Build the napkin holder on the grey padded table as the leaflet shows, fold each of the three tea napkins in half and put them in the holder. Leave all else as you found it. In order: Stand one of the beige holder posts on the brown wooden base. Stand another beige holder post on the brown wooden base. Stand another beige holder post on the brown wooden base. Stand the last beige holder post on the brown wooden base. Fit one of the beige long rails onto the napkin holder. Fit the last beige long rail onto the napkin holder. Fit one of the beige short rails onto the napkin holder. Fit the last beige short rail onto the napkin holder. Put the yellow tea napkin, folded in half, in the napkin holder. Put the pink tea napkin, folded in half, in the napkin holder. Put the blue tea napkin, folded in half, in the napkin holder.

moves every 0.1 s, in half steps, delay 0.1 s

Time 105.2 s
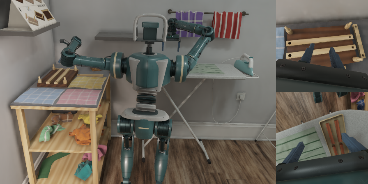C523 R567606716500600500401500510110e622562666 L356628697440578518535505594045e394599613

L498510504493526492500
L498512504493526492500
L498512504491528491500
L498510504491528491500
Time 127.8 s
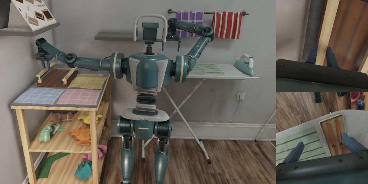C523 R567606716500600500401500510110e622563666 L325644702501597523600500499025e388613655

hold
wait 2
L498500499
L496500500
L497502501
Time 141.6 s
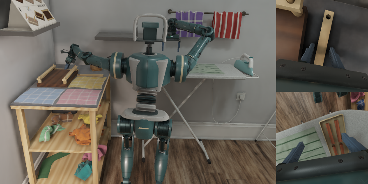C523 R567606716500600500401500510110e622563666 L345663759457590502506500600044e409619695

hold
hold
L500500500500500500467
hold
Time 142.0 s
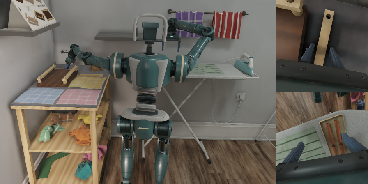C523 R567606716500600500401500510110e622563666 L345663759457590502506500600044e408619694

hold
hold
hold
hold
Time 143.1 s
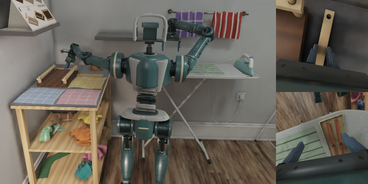C523 R567606716500600500401500510110e622563666 L345661759457590502506500600025e408619694

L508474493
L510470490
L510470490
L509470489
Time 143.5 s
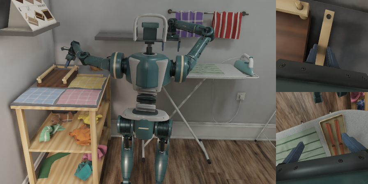C523 R567606716500600500401500510110e622563666 L347655757457590502506500600026e405618690

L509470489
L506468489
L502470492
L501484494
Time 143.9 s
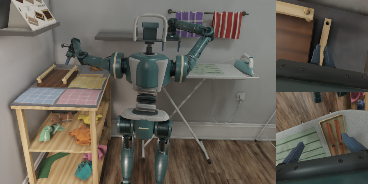C523 R567606716500600500401500510110e622563666 L349648755457590502506500600011e402617687

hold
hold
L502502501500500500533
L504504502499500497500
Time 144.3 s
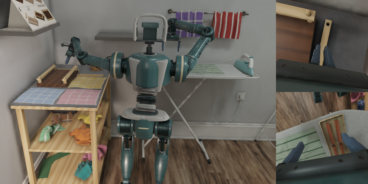C523 R567606716500600500401500510110e622563666 L349647754457590502506500600011e402616686

L506508501500500496500
L510512503499500493500
L510516503500500491500
L513520505501500489500
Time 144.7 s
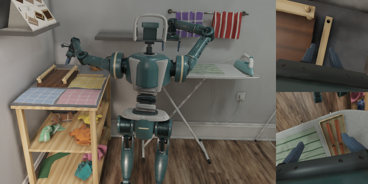C523 R567606716500600500401500510110e622563666 L350649755461592502506500600044e402617687

L510522503500500491500
L505524503499500490500
L503524504499500490500
L502524505500500491500
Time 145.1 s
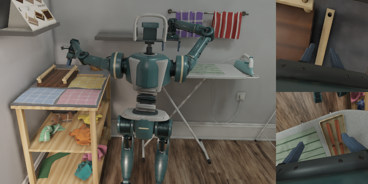C523 R567606716500600500401500510110e622563666 L352654755468595502506500600044e404617689

L501522503499500493500
L499520502499500493500
L499514502
L499508502
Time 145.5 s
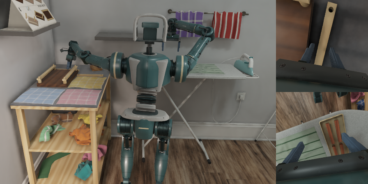C523 R567606716500600500401500510110e622563666 L352659756474596501506500600044e406616692

L500504500500500500500
hold
L500500500
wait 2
L500500500
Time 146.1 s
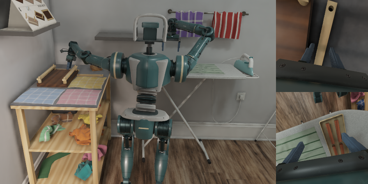C523 R567606716500600500401500510110e622563666 L352659756474596501506500600044e407617693

L500502500
L500504500
L498506499
L498508499
L500510500
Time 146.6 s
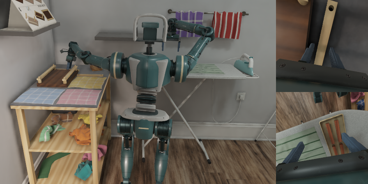C523 R567606716500600500401500510110e622563666 L352660756474596501506500600044e407617693

L500510500
L500508500
L500508500
L500508500
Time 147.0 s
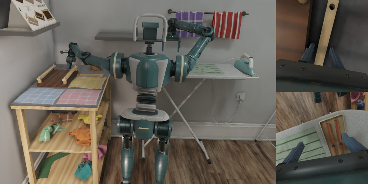C523 R567606716500600500401500510110e622563666 L352662756474596501506500600044e407618692

L500508500
L501508498
L501508498
L500510500
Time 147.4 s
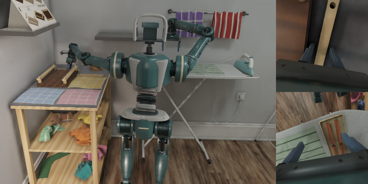C523 R567606716500600500401500510110e622563666 L352664756474596502506500600045e406619692

L500500500
hold
hold
hold
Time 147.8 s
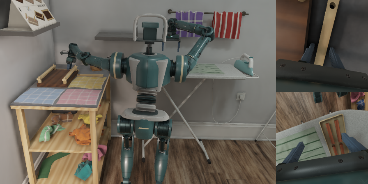C523 R567606716500600500401500510110e622563666 L352664756474596502506500600044e406619692

hold
hold
L500500500501500498467
hold
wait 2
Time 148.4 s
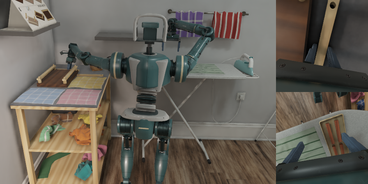C523 R567606716500600500401500510110e622563666 L352664756475597502506499600027e406619692

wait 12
L500498500
L501496498
L501492498
L500488500
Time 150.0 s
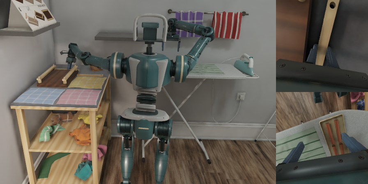C523 R567606716500600500401500510110e622563666 L352663756475597502506500600025e406619692

L502482501
L503480499
L503478495
L504476493
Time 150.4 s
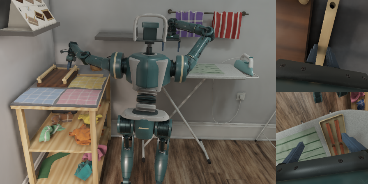C523 R567606716500600500401500510110e622563666 L352660756474597502506499600025e406617692

L506472494
L507472492
L505472491
L504472493
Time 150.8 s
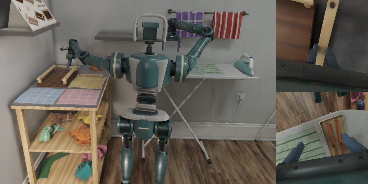C523 R567606716500600500401500510110e622563666 L353654754474597502506500600025e404616689

L503472495
L503472495
L502472492
L503474490
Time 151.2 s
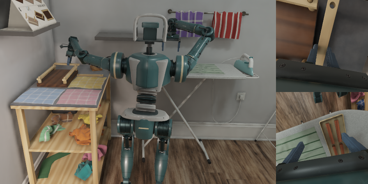C523 R567606716500600500401500510110e622563666 L354648753475597502506500600025e403615688

L500482484
L496488477498498499500
L495492472498496499500
L495496472500496500500
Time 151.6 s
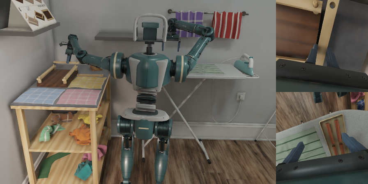C523 R567606716500600500401500510110e622563666 L354644749475597501505500600025e401614685

L493498471500496500500
L495500472500496500500
L496502477
L499502486500498500500
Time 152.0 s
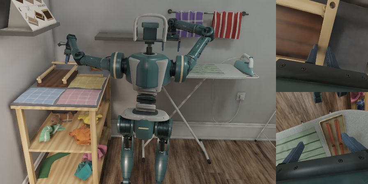C523 R567606716500600500401500510110e622563666 L352643743474597501502500600025e397615679

L499502493
L500502496
L499502497
hold
